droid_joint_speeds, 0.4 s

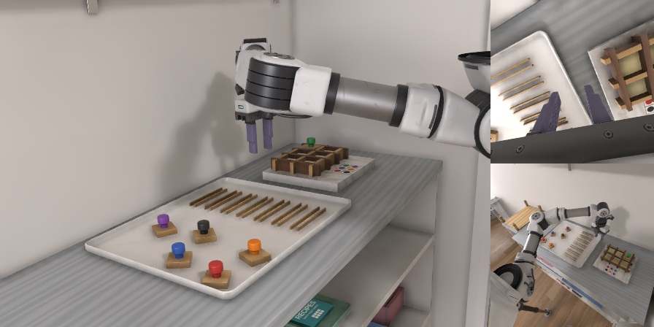R joints -28 102 88 89 78 91 -44, 772 -165 109, 0 -1 -100, -29 -96 1, 38. Torso joints 607. Base. Camera 168 886 435, 50 -81 -29, -86 -51 -6

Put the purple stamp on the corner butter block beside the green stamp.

[-0.44, -0.05, -0.01, 0.03, 0.04, 0.01, 0.64, 0.65, 0.000, 0.000, 0.000, 0.000]
